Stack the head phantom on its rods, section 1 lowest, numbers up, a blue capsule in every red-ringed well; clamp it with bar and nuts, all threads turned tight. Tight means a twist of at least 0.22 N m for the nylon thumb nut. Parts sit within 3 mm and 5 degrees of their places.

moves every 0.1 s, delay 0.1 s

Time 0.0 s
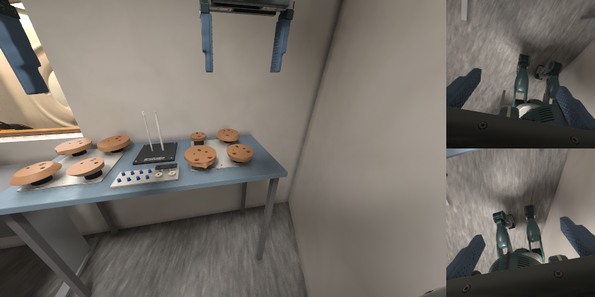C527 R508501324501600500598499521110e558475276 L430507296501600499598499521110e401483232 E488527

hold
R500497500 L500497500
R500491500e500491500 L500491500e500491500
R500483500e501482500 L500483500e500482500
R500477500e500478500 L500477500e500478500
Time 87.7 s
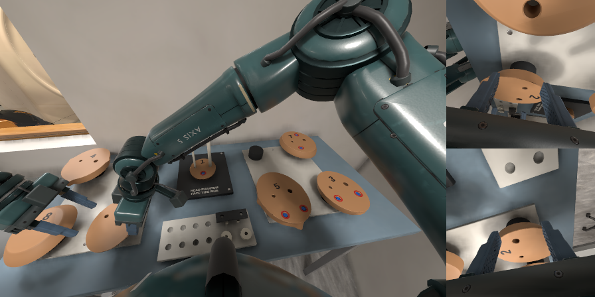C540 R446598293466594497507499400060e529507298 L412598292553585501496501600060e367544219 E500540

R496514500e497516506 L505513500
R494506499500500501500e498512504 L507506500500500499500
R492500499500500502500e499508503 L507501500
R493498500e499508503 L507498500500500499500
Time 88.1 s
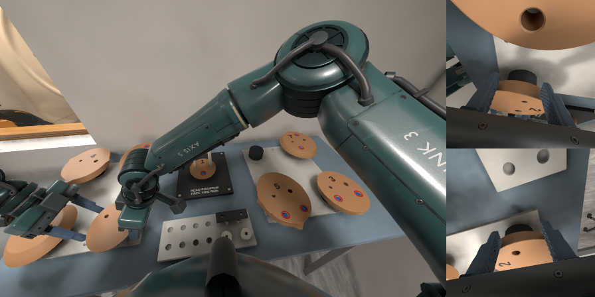C540 R444604292466594497507499400060e528515301 L415604292554584501496502600060e367544220 E500540

R494489500 L506489500
R494477500 L506478500
R498464502500500503500 L510465502
R503456505500500504500 L515456504500500498500
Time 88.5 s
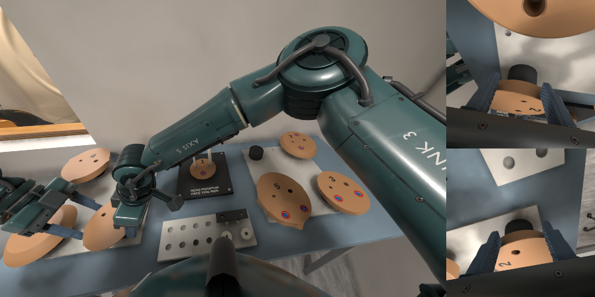C540 R443598293466594497507499400060e531512301 L415598293553585501496502600060e367544220 E500540

R511454511499499505500 L524455510500499497500
R520457517499499507500 L532458515500498497500
R526462520499499508500 L539462519500498496500
R530466522499498508500 L542466520500498496500
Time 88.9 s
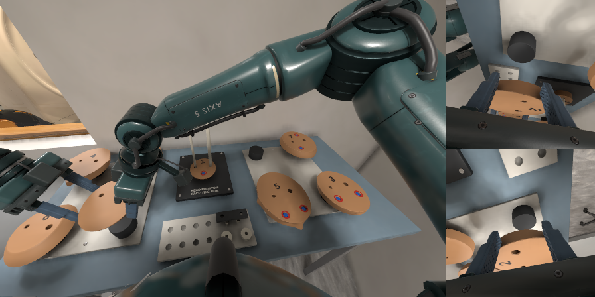C540 R452580299461592496508499400060e549507303 L424580298554584502493501600060e366542230 E500540

R531469523499498508500 L543468521501498496500
R532470523499498508500 L544469522501498496500
R532470523499498508500 L544470522500498496500
R533471524500498508500 L545471523501498496500e511482545
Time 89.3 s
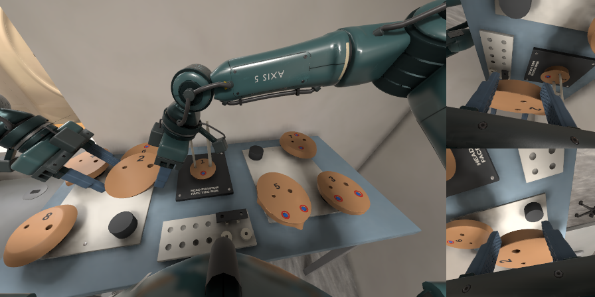C540 R465569308454589493511498401060e565508304 L438569307556583504490501599061e366539243 E500540

R535475525500498508500 L546474523501498497500e514479544
R535478524499498507500 L547478523501498497500
R535482524499498506500e532511492 L546482523
R532486523500499506500e528509491 L543485523501499497500
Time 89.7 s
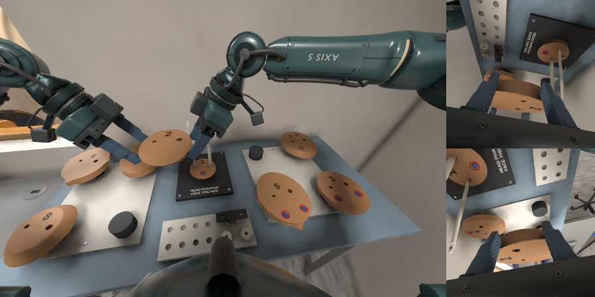C540 R484557321446584490515498401060e587514301 L458557318557582507485501599061e374529267 E500540

R525491518500499505500 L536490518501499497500
R516494511500499504500 L527494512
R505497505 L516496506
hold
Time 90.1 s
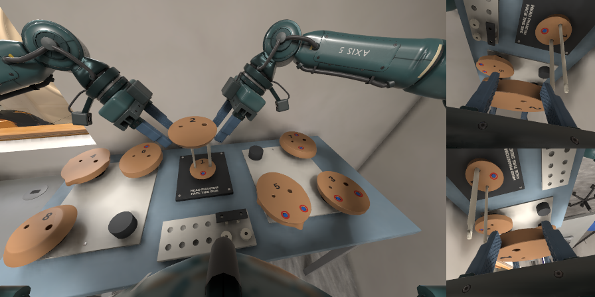C540 R496554329442581489516499401060e594517299 L470554325558581509484501599061e380526276 E500540

hold
L505499499
R495498500 L505499501500501498500
R493497508 L504499510
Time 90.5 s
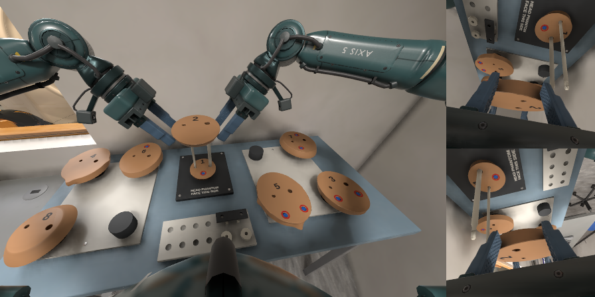C540 R496554329442581490516499401060e594517299 L470554326558581509484501599061e380526276 E500540

R491497519 L502499521501502498500
R490498531501501501500 L500499533502502497500
R489499537 L499499539502502497500
R490503530501501501500 L500504533501502498500
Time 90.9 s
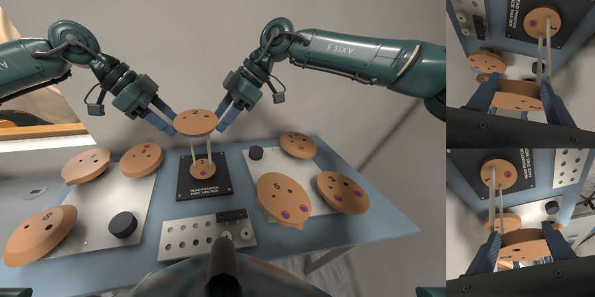C540 R494554340443582491515499401060e589518302 L468554337560580509485500599060e382527279 E500540

R492508519501501501500 L502509522501502498500e508502510
R493511508 L504513509
R494514501 L504515502
R494521498 L504521500
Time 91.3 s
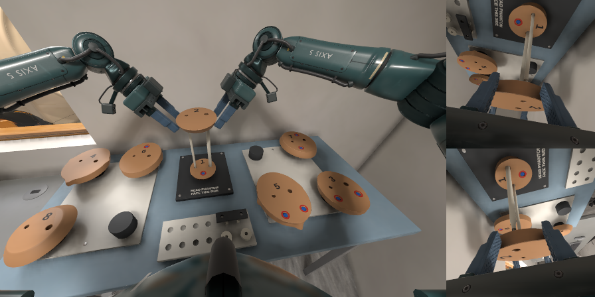C540 R493559347443582492514500401060e584522305 L467560345560579509486500599060e385529284 E500540

R495529498 L505528499
R495536498e501513503 L505536499
R495542498 L505542499
R494544498 L505544499
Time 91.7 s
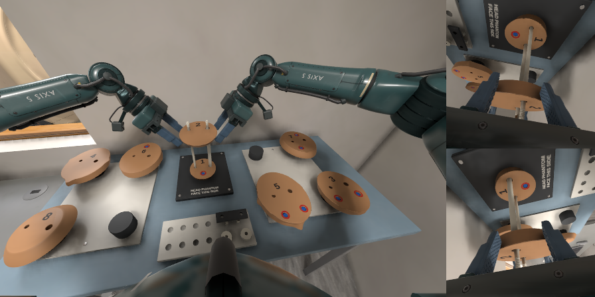C540 R493572347443582492514500401060e585526306 L467573345560579509486500599060e384533283 E500540

R494545498 L505545500
R494544498 L505544499e502514503
R494543498 L505543499
R495539498 L505539499
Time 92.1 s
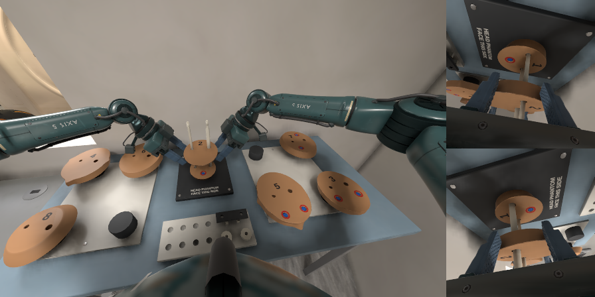C540 R493592347443582492514500401060e585535307 L467593345560579509486500599060e384540284 E500540

R495532498 L505533500
R495524498 L505524500
R495515498 L505514500
R494506498 L505506499
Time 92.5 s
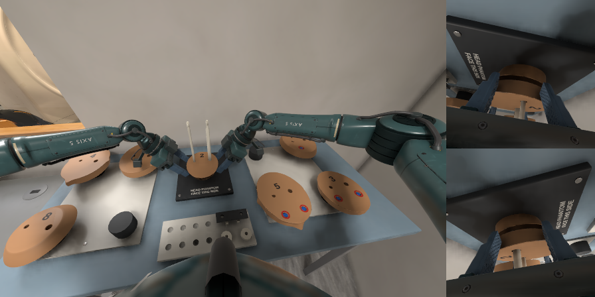C540 R493606347443582492513500401060e584544308 L467606344560579509486500599060e385546285 E500540

hold
hold
R501498500501499500507 L497498500500500500507
R508496501 L491495499
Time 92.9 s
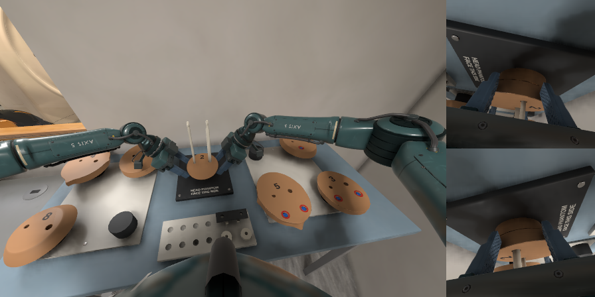C540 R493606347443582492514501401065e584544308 L467607344560579509486500599062e385546284 E500540

R511487502500500500500 L489486499
R508476500 L493476498500500501500
R508471494500500499500e509480496 L499471492
R512474485500499498508e516480492 L506474482500499500508
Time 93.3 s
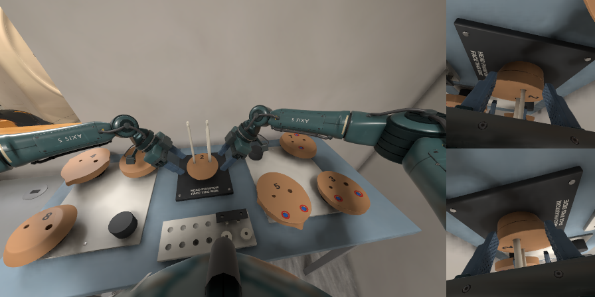C540 R497599347443582493514501401067e587541307 L464599343560580509486499599067e383544282 E500540

R517481474500498497500e522482488 L514482470500497500500
R522489466500497497500e527485484 L522489462499497501500
R529493465501496496500 L529493461499497502500
R535494468501496496500 L535494464499496502500
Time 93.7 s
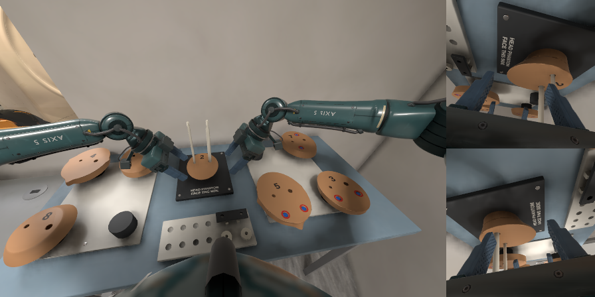C540 R508591334448585492518501402075e600532299 L473591328558581512481499598075e380539278 E500540

R541496479500496496500 L542496474499496501500e517488521
R548498490500496496500 L548498485499496501500e528488532
R552500500500496496500 L552499496499497501500e539489538
R551500507500497496500 L552500503499497501500e544492537
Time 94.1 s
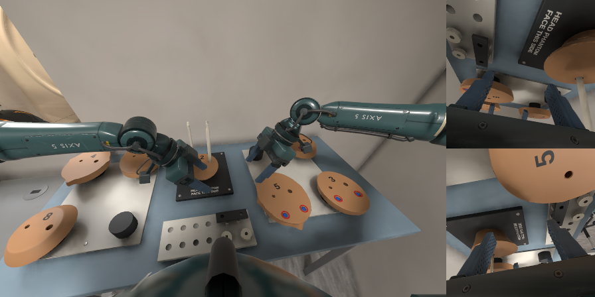C540 R528590329454588490524501403075e613531289 L494591321555582514476500597075e392534291 E500540

R551500511500497496500 L551500506499496501500e548494534
R552500511500497497500 L552499507499496500500e548495529
R551501510500497497500 L551500507499497500500e550497524
R551501511501497496500 L551500508500497501500e551498520
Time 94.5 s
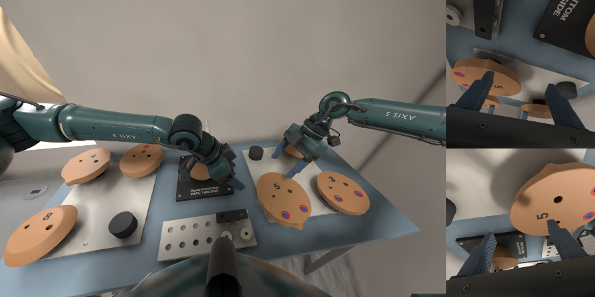C540 R547590333457590488527500404075e618532282 L514591323554583515471501596075e408532302 E500540

R551500512501497496500 L552500508500497501500e552498516
R551500511500497496500 L551500507500497501500
R551500511500497496500 L551500507500497501500
R551501511501497496500 L551500507500497500500
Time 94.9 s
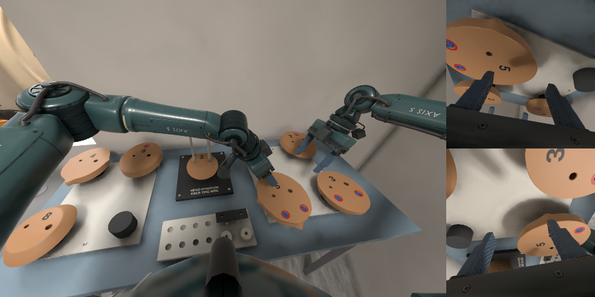C540 R573590339464592487533500405075e623534277 L540590326551584517467501594075e437531311 E500540

R548503510501498497500 L549502507500497500500
R543505509500498497500e500499499 L543506507500497501500
R529511506500498498500 L528511505
R514514504 L514514503500499500500
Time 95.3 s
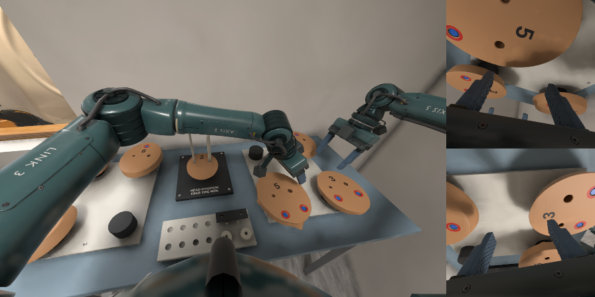C540 R591592343467593487536499407075e623534276 L558593329549585518463501593075e456535310 E500540

R504510501500500499500 L504510502
L501503501
R500500500
hold
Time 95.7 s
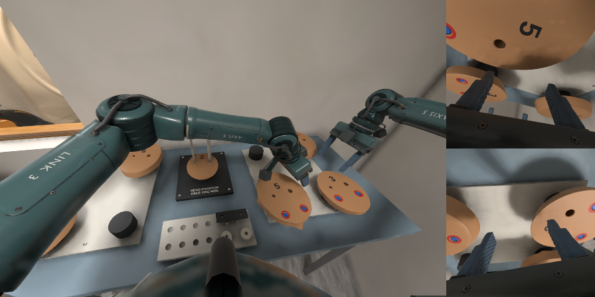C540 R592595343468594487536499407075e623535276 L559596329549585518463502593075e458536310 E500540

B500500499
B498499489
B493498472
B490498457
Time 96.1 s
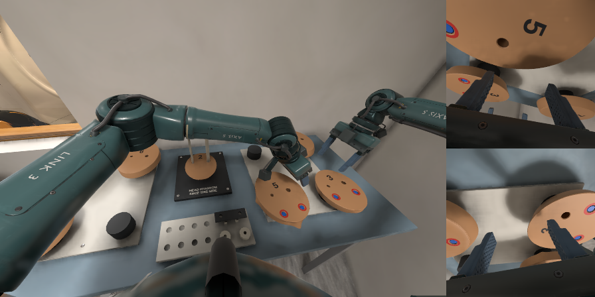C540 R592595343468594487536499407075e623535278 L559596329550585518463502593075e457536309 E500540

B489498454
B491499463
B495499479
hold
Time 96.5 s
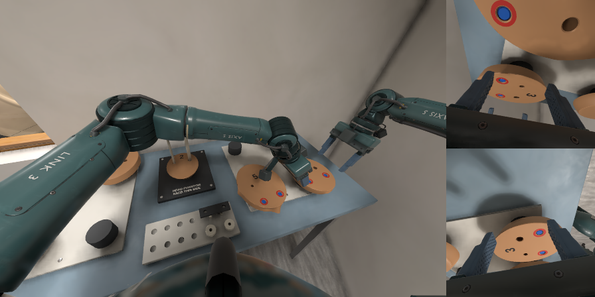C540 R592595343468594487536499407075e622535278 L559596329549585518463501593075e457536310 E500540

hold
hold
hold
hold
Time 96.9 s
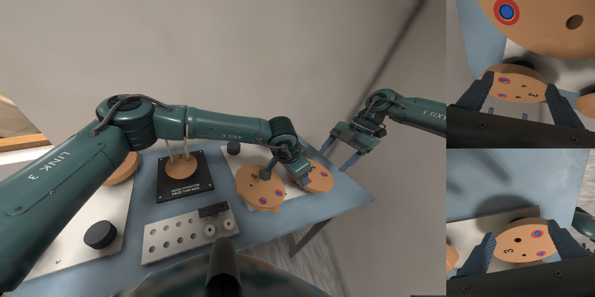C540 R592595343468594487536499407075e623535276 L559596329549585518463501593075e458536310 E500540

hold
R499508500 L501508500
R498515499 L502516500
R497519499 L503520500
R497519499 L503519500
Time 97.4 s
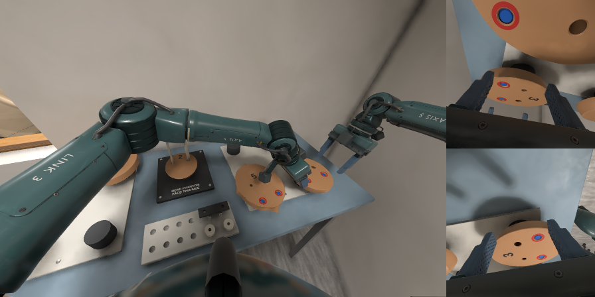C540 R591599343468594487536499407075e623537277 L559600329549585518463502593075e459539310 E500540

R495513498 L505512500500500499500
R493505497500499501500 L506505501
R492500497 L507500502500501499500
R493498498499500501500 L507497502500501499500
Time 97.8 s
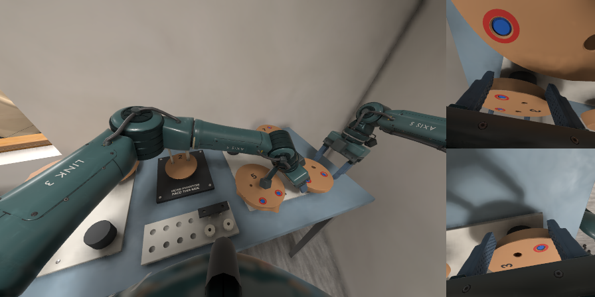C540 R589604342467594487536499407076e623538277 L562605330550585518463502593075e461542309 E500540

R493489499 L506487500
R491477499 L505475500501500498500
R486464498500499502500 L500461500
R479456497 L492453499501501497500
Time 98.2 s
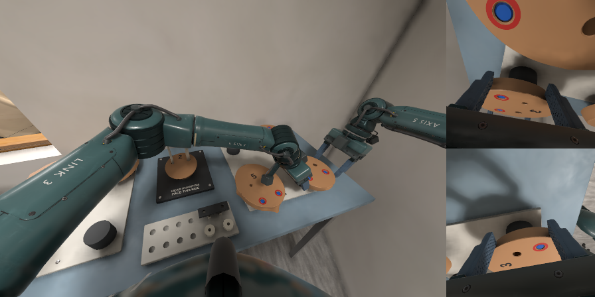C540 R588597342468594486536499407076e623536276 L561598330549585518463502593076e459537309 E500540

R466458495499500504500e497485502 L479455498
R453464494498500505500e494486506 L466462497501502497500
R445471493498501505500e492490510 L458469497
R443475493499501506500e491490511 L455474496
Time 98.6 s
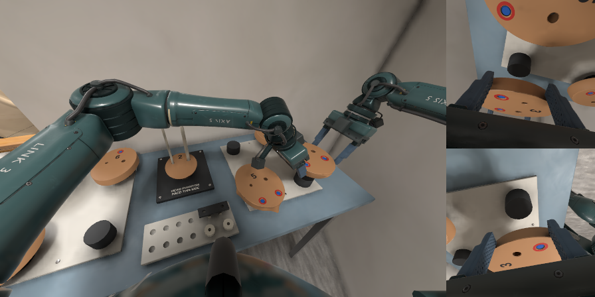C540 R578582341466593486536499407076e622531277 L551583329550585518464501593076e448530310 E500540

R442477492499501506500 L455477495500502497500
R442478492498501506500 L454477495
R441478493498500506500 L453477496501501497500
R442478493499501506500 L454476496501501497500
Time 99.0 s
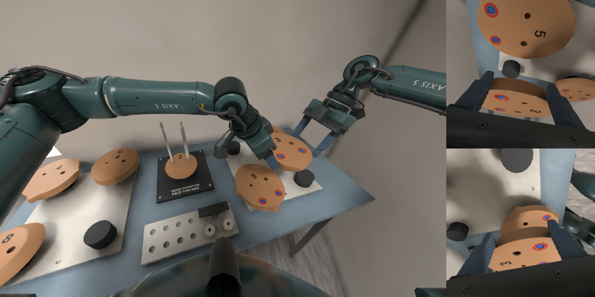C540 R556573338461591484535499406076e618527282 L529574327551584517466502594076e426526308 E500540

R442477492499501506500e482488516 L454477495e452494479
R442477492498501506500e479487517 L454477495501501498500
R441478492498501506500e477489518 L453478496501501498500
R441480492499501506500e475489518 L452479496
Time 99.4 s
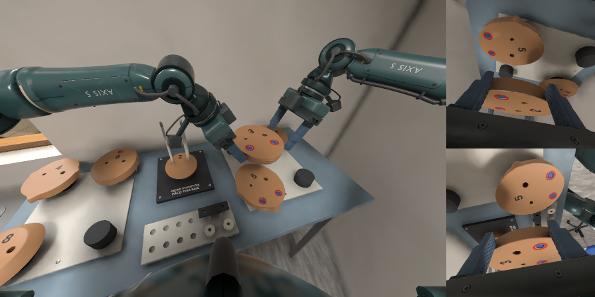C540 R531563334456588483534498406076e607521291 L503563325552584517467501594076e399524295 E500540

R441482493499501506500e472489518 L453482496501501498500
R440483493499501506500e469490518 L452485496501501498500
R439486493499501505500e467491518 L450488496
R439489493499501505500e465493517 L451490496500501498500
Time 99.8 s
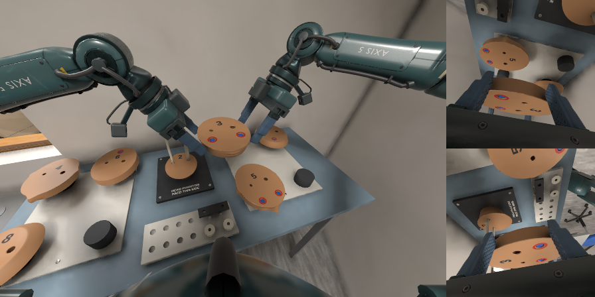C540 R511557332452586482533499406076e598517297 L483557323553583517469501595076e386526284 E500540

R441492493499501505500e464495516 L452492497
R444494493499501505500e465496513 L456495497
R454495494499501504500 L466496498501500498500
R467496495499501504500 L479497499
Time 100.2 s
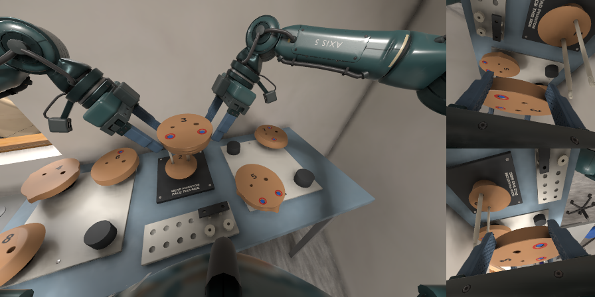C540 R488554330449584482532499405076e582514303 L460554321554583516470501595076e374531268 E500540

R481497496 L493498500
R490498497 L502499500
hold
hold
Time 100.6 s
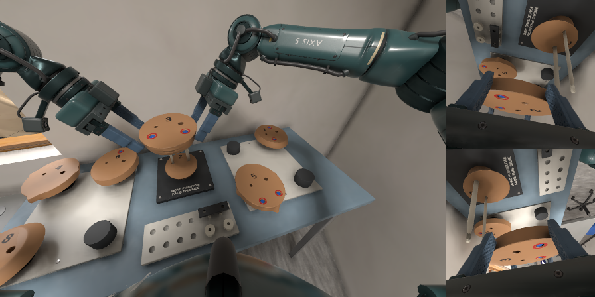C540 R481554329448583481531499405076e577514305 L453553321554583516470501596076e372532263 E500540

R490499507 L502498510
R487498518 L499498521500500498500
R483499530499500501500 L495499533
R481498538 L493500540500499498500
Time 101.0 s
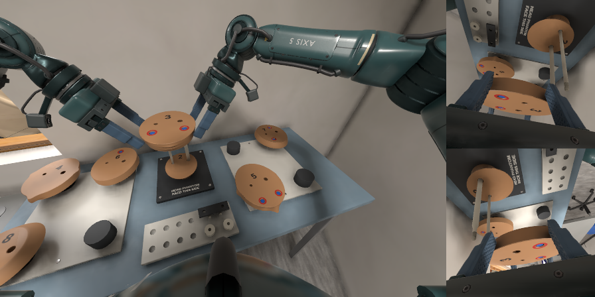C540 R480553333447583481531498405076e574515306 L452553325554583515470501596076e373532265 E500540

R482501535499500502500 L494501537500499498500
R485504526 L497504529
R488509514 L500509517
R491512504 L503513507
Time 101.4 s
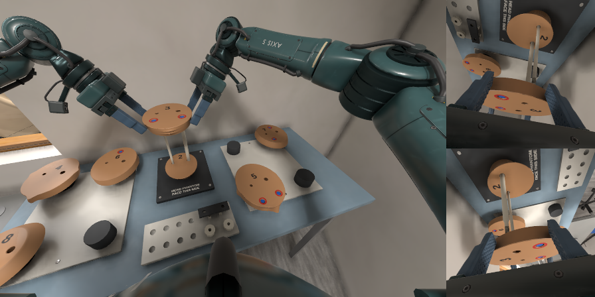C540 R475554348448583479532497405076e559519309 L447555340554583515470503595076e377532273 E500540

R493516499 L505516502
R494520497 L505520501
R493528497 L505528501
R493537498e503515503 L505537501500499498500e496509497
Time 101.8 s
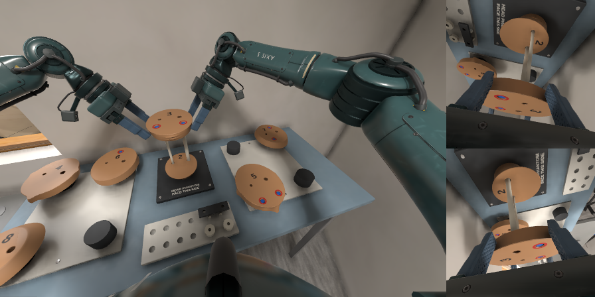C540 R474562350448583480532497405076e558523310 L446562342555582515470503595076e376535272 E500540

R495544501 L502544501
R500544501 L499544500
R501543500500501500500 L500543500
R500543500 L500543500
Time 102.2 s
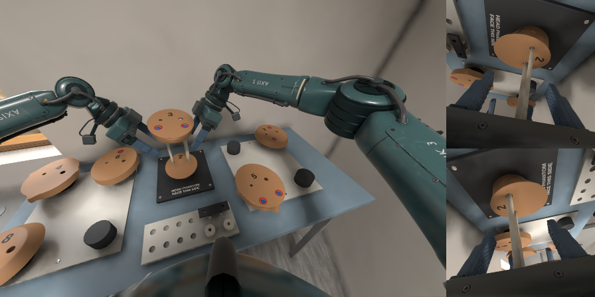C540 R472581349446582480532497405075e559533312 L448582342556582515469503595075e375542271 E500540

R500538500 L499538500
R501530500 L499530500
R501522500 L500522500
R500514500 L500514500
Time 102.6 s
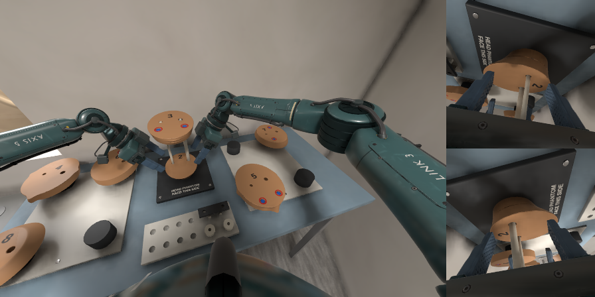C540 R472597349446582480531497405075e559541312 L448598342556582515469503595075e375546271 E500540

R500507500 L500507500
hold
hold
R498498500
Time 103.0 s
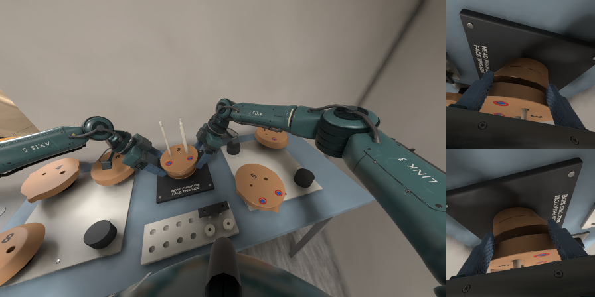C540 R473600349447582480532498405076e559542312 L448600342556582515469503595076e375547271 E500540

R499498500500500500506 L499499501500500500506
R505498503 L494499499
R512496505500500499500 L489496497500500501500
R512485504 L489486497
R508473502500501499513 L492474499500501501513e497488496
